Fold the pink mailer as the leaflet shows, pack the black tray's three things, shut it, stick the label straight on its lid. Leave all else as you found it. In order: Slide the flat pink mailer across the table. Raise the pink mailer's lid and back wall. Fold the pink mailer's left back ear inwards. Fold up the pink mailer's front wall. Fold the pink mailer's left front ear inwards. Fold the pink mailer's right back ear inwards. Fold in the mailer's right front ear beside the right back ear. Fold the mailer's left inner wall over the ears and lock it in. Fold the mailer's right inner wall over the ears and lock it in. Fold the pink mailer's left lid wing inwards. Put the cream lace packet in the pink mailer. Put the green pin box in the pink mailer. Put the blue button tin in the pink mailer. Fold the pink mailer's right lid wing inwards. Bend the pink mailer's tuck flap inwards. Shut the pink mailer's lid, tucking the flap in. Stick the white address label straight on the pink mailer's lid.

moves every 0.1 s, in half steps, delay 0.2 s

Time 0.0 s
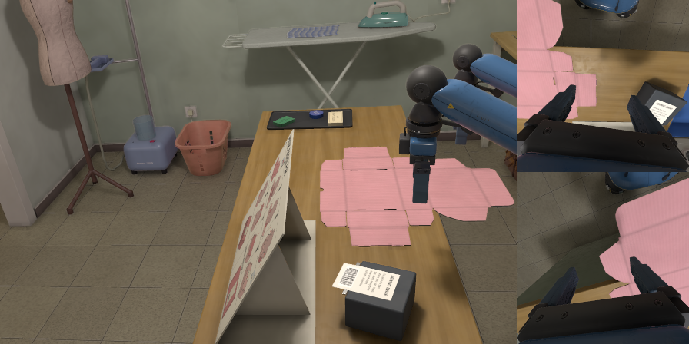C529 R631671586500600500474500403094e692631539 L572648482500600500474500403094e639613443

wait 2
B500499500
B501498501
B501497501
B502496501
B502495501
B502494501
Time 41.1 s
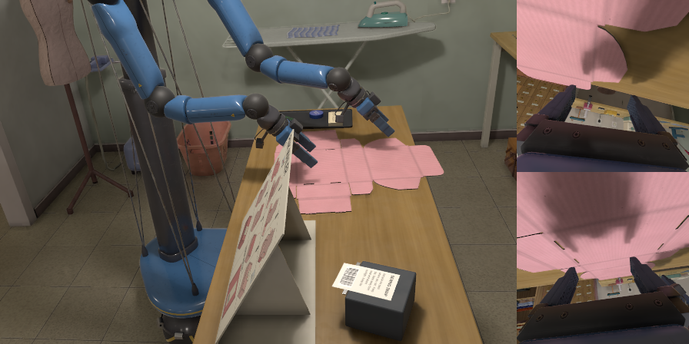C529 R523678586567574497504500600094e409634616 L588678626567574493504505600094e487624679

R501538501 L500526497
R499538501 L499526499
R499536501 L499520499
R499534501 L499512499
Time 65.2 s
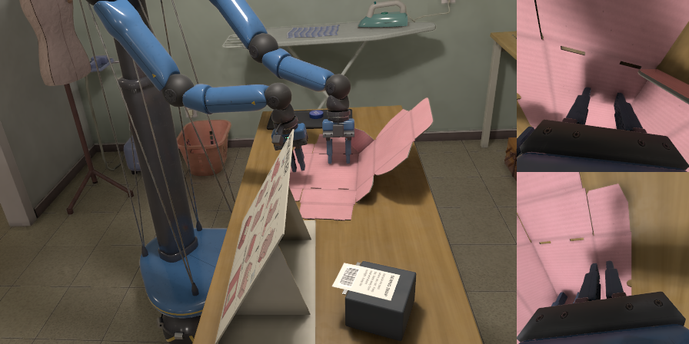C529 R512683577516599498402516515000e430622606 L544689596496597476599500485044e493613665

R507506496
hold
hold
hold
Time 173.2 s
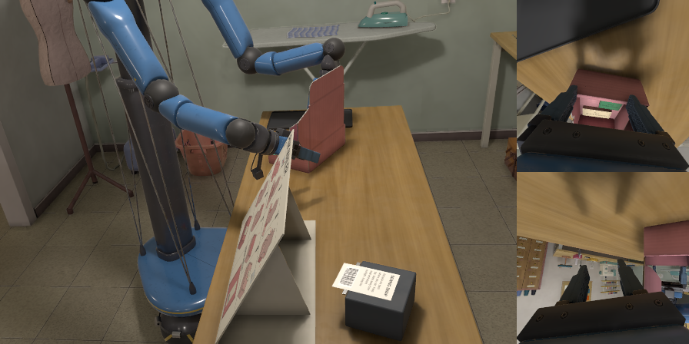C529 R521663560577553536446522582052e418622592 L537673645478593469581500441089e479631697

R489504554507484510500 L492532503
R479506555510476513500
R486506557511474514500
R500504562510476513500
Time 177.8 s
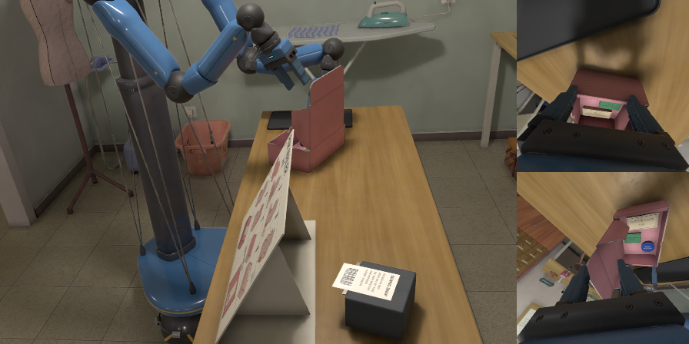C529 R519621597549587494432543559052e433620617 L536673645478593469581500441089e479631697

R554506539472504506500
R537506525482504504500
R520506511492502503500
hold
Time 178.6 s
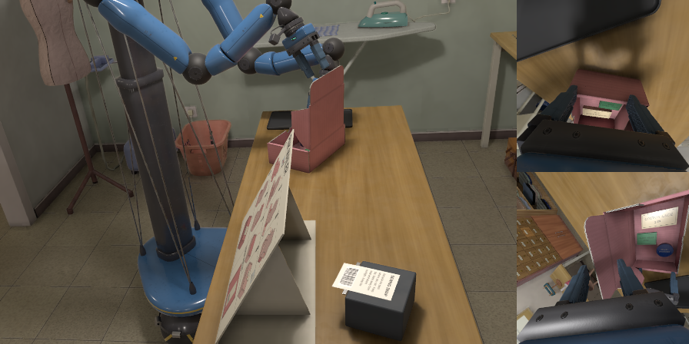C529 R532620609543585469431553550052e441614627 L536673645478592469581500441089e479631697

R507504496
hold
hold
hold
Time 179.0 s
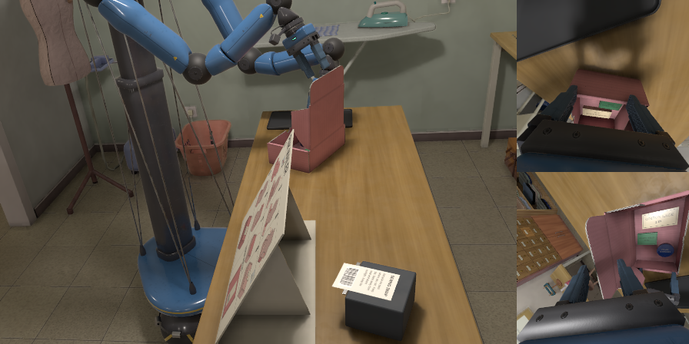C529 R532620608543585469431553550052e441614627 L536673645478592469581500441089e479631697

R510512496
R514522491
R520534486
R525542483
R521542487499500499500
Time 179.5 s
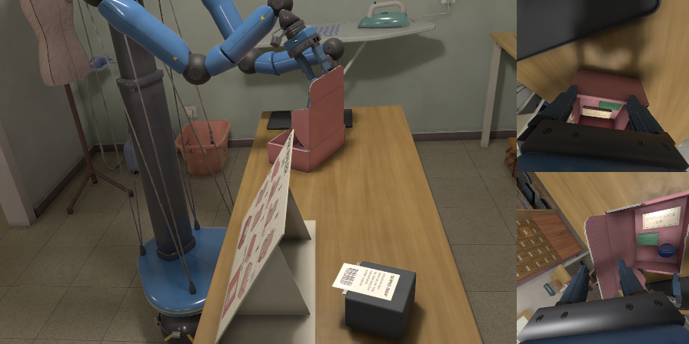C529 R534623607543585469431553550052e441614626 L536673645478592469581500441089e479631697

R513534493497500494460
R500522503496500493460
R490512510493500490460
R487508513490500487460
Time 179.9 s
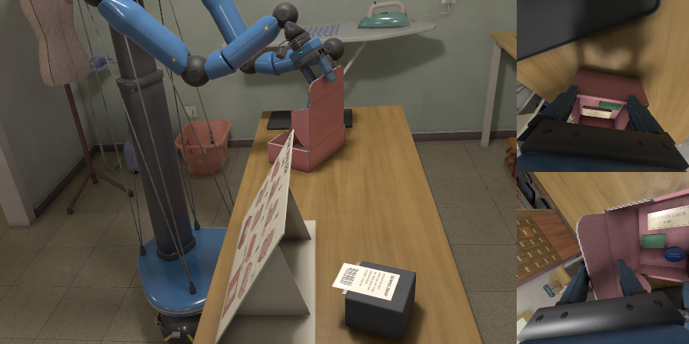C529 R536630605545583468433555549052e438617626 L536673645478592469581500441089e478631697

R489512511486500483500
R496516504484500479500
R503516500481500476500
R508518494479500473500
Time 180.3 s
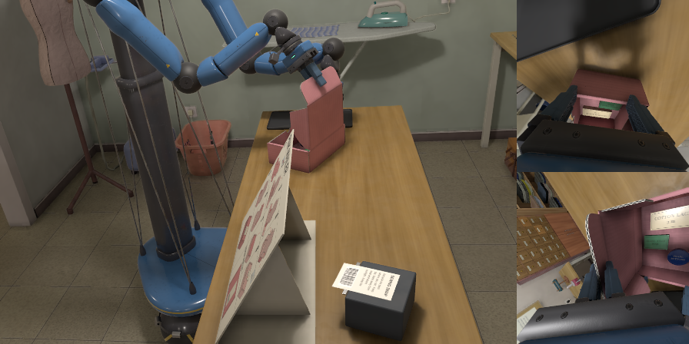C529 R532631608554574461440567544013e428624629 L536673645478593469581500441089e479631697

R513514493479500470500
R514516491479500470500
R515516490477500469497
R515516490477500469500
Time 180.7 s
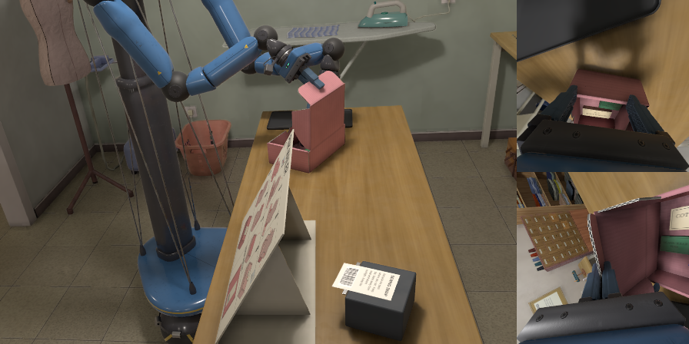C529 R533633607568555451456584532007e418630631 L536673645478593469581500441089e479631697

R515514490479500470500
R515514490479500470500
R515514490479500470500
R515512490479500473500
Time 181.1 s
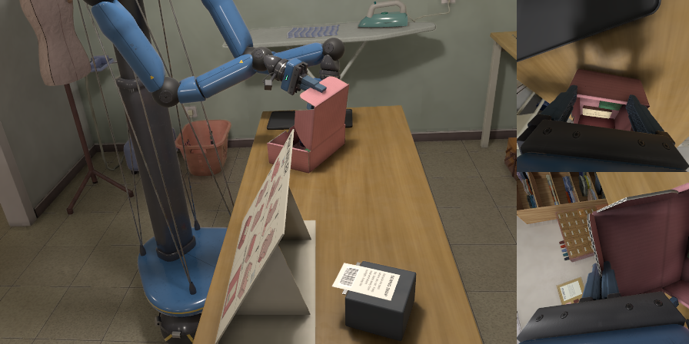C529 R535635606577532444474595519006e413632631 L536673645478592469581500441089e479631697

R514512491480500475500
R513510493486500480500
R510508496491500489536
R504502499500500500500
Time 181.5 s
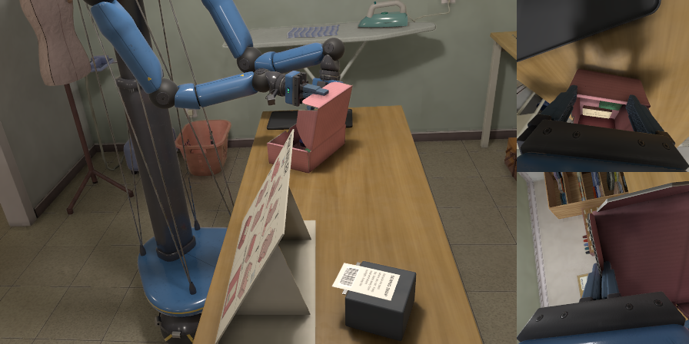C529 R537637605581503441498600502006e411633631 L536673645478592469581500441089e479631697

R497498503507500510500
R489492509514502520500
R482484513521502527539
R476476519524500532500
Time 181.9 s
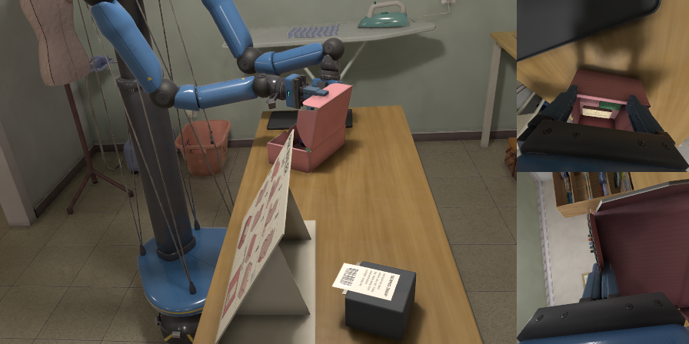C529 R536637605581506441495600504009e409633631 L536673645478592469581500441089e479631697

R475470523527500535518
R478464523527500535500
R486462520526498537500
R507462513526498537500
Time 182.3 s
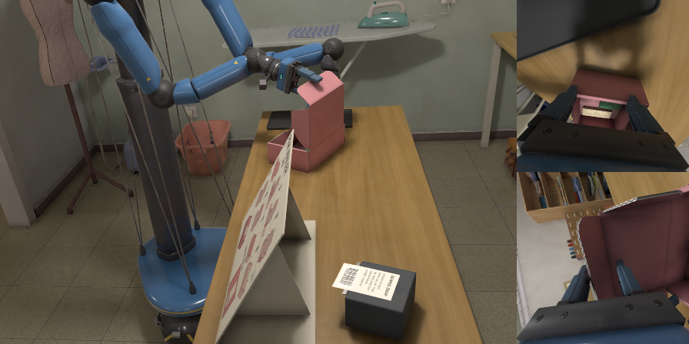C529 R529630610575536445471593522049e411632632 L536673645478592469581500441089e479631697

R528462505526500534500
R551464500523502531500
R566472498521500530500
R571492497520500525500
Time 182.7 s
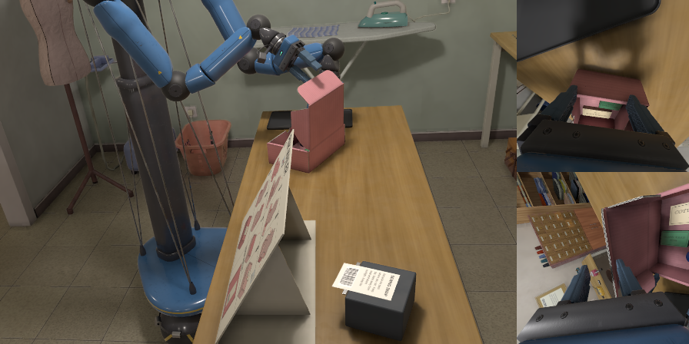C529 R531621612563563455449577537049e430623632 L536673645478593469581500441089e479631697

R565514500516500521500
R552524501511500514500
R538524501507500507500
R521518501503500503500
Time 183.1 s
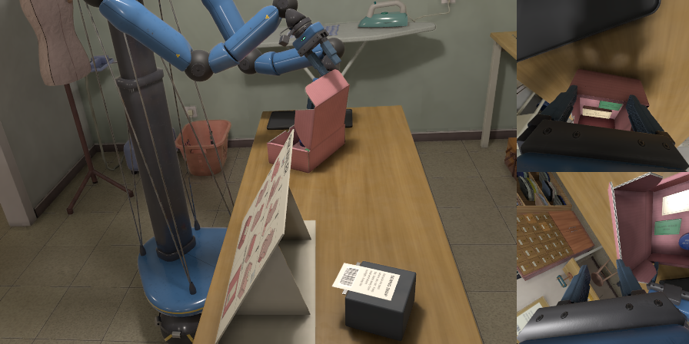C529 R545620613549579464436561546049e446609631 L536673645478593469581500441089e479631697

hold
R504502499
hold
R504504499
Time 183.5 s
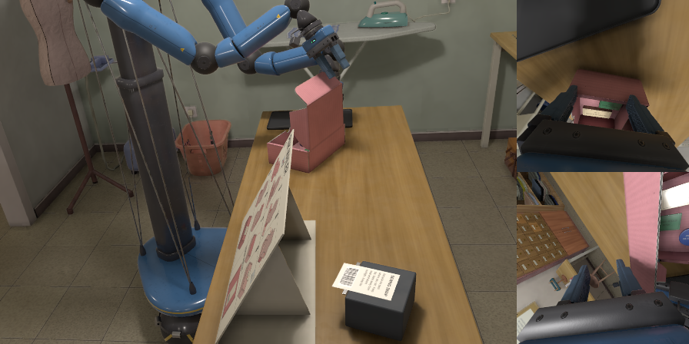C529 R548623613548581465435559548049e447608630 L536673645478592469581500441089e479631697

R494506506501500501500
R482510516503500503500 L493534501
R469516526503500506500 L493538501
R461522534504500507500 L493540501
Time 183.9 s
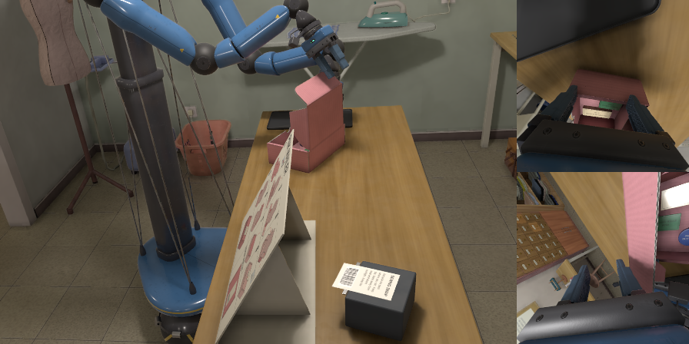C529 R546623614547581466435559548049e446609631 L536673645478592469581500441089e478631697

R456526536504500507500 L492542503
R455532537506500508500
R455540537506500508500
R456544536
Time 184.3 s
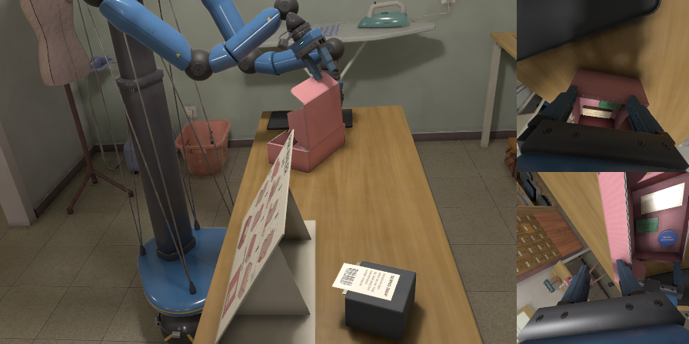C529 R536627622544584468432554549049e439615634 L536673645478592469581500441089e479631697

R458548534503500506500
R459552533504500507500
R466554529
R476554521504500504500
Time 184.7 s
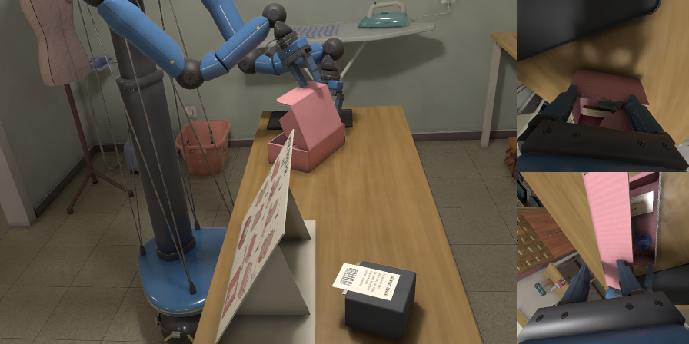C529 R526635629541586470430551551049e432621636 L536673645478592469581500441089e479631697

R489552511
R500548503
R508546497
R513542493
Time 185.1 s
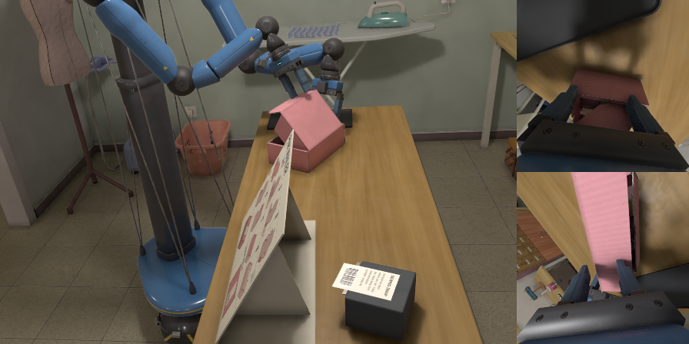C529 R519647634539588473429548552049e424626636 L536673645478592469581500441089e479631697

R515540490
R517542491499500499500
R514542491494500494500
R513540493493500490500
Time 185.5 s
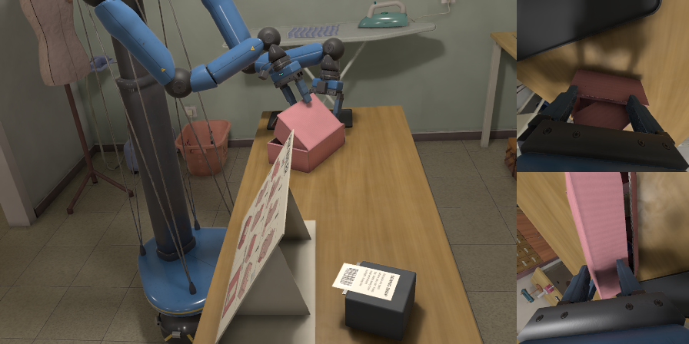C529 R520655633539588473429547552049e423627636 L536673645478592469581500441089e479631697

R508538497491500489500 L490542501
R506534500490500487500
R504526501493500490500
R506518500494500494500
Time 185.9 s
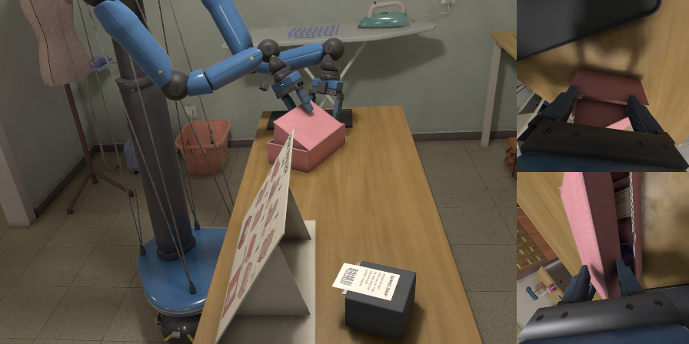C529 R521663633544584468432555549049e418629636 L536673645478592469581500441089e479631697

R507510499
hold
hold
R506502500501500499507
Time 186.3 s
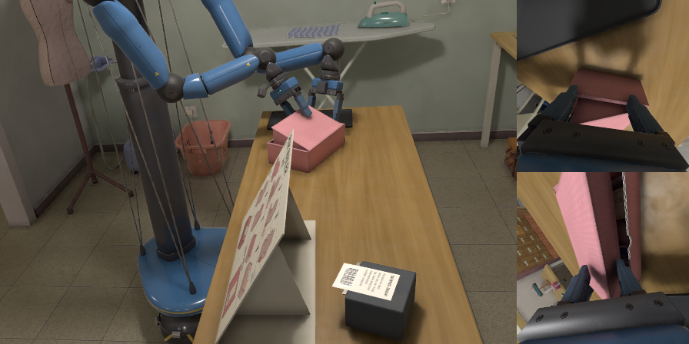C529 R520666633547581466434558548049e416630636 L536673645478592469581500442089e479631697

R500502503
R496500507501500501500
R490500510501500504500
R487504513504500507500
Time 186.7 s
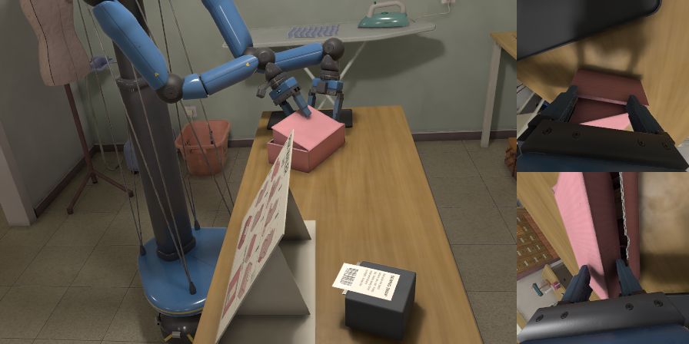C529 R519666634547582466434558548049e415631636 L536673645478592469581500442089e479631697

R486510514506500508500
R487516513506500508500
R490522510507500510500
R492530509509498511500 L494542500
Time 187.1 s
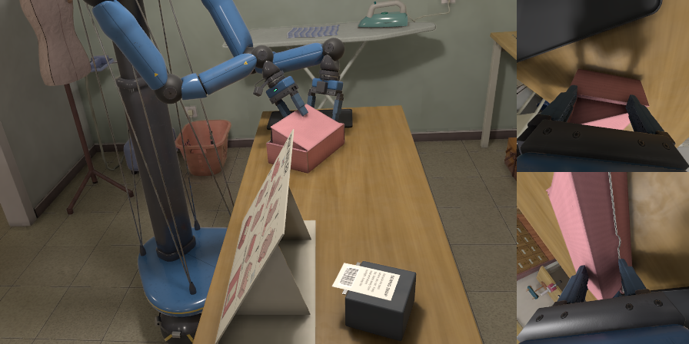C529 R515667637543584468432554550057e414631636 L536673645477592469581500441090e479631697

R492538509507498510500
R493542507
R493546507
R493550507
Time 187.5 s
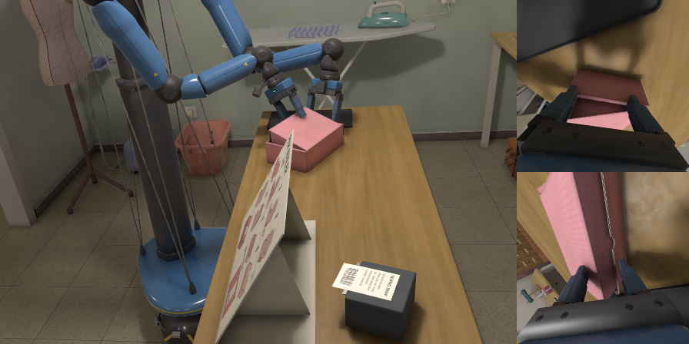C529 R514669637542586470431551552058e414631636 L536673645477593470580500440090e479631697

R493552507
R494548506
R507516499
R507502499
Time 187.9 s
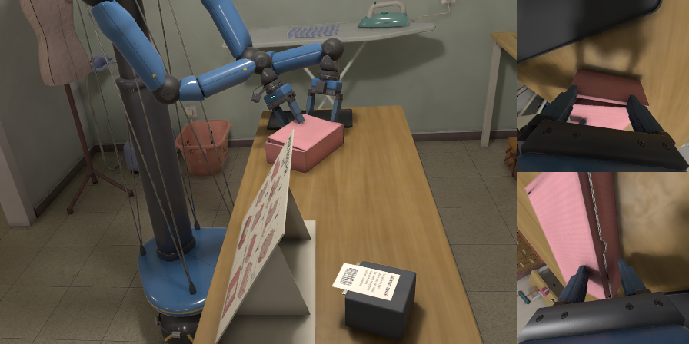C529 R512676639540587471430549551056e413632636 L536673646477592469580500440090e478631697

R506494497
R503480489 L497536500
R496466479503500500500 L497526500
R487450462504500499500 L497510500500494497500
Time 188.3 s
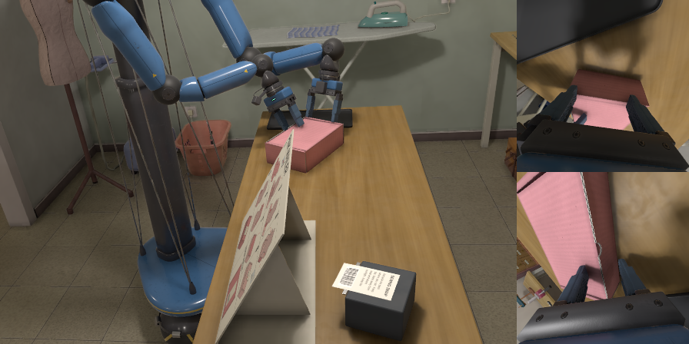C529 R512675638539588472429548552056e413632636 L536673646477592469580500440090e478631697

R478438448504500496500 L501492501
R470432439504502493500 L511472503496486501500
R464430434504502493460 L521454507492476506460
R463430432507502493460 L533448515486466511460
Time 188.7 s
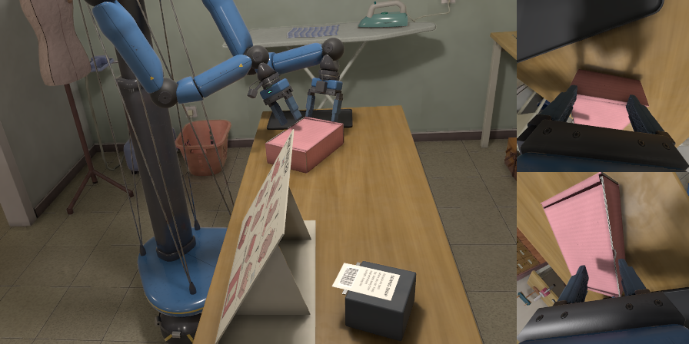C529 R509665631540588475430547553056e409633633 L536672646477592469581500441090e478632697

R464432431507502493460 L544448518482458516460
R467436428504500493500 L550452515483454520500
R470438425503500494500 L550456510486454526460
R473440422506502494468 L550456501490456530466
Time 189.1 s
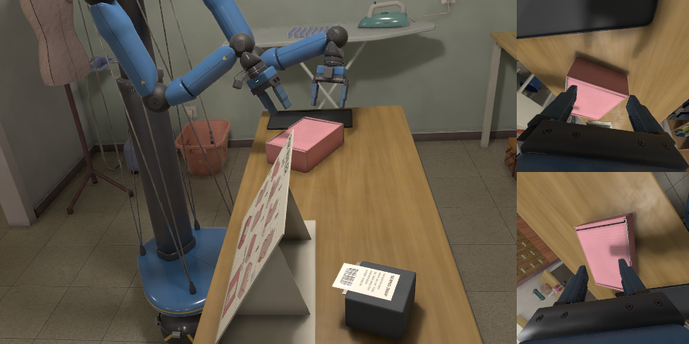C529 R501647614546586479434549556052e404635627 L544660649480585452594503467081e483630701

R473442420506502494500 L547458495495458534500
R472446417506502494500 L542458491495460537500
R475448414504502493500 L542458491496460538500
R478450417504502493500 L545458491496460538500
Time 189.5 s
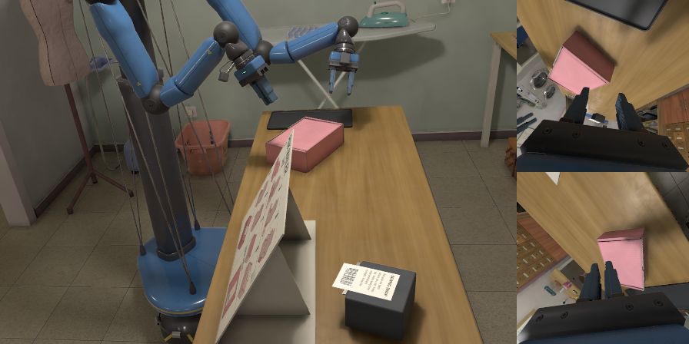C529 R495634596550585482436550559013e406634620 L555650649479577439597525498040e493625702

R480456424506500494500 L545460491497460537500
R484466442504500496500 L545460491497458537500
R488478463 L547458490496458535500
R494490483 L547456490495458534500
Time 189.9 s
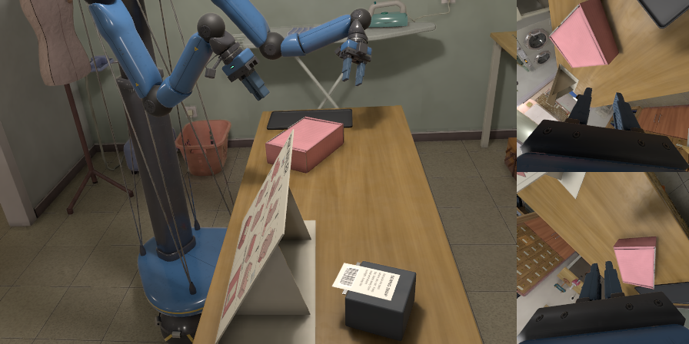C529 R490623578554583486439550561013e409632611 L565641647478568430581552525040e502619702

L548456488495456534500
L549458487493454533500
L551458485493454530500
R500500500 L551458485493454530500
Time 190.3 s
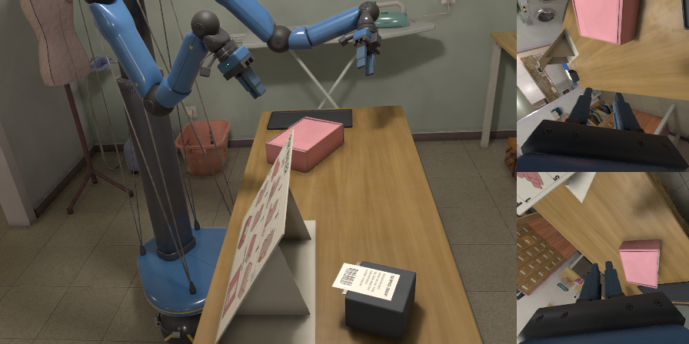C529 R489621575554583486439550562013e410631610 L576631645486560421553572545040e508614703

L551458485493454530500
L549462487495456528500
L545464488496460527500
L532472493496468521500
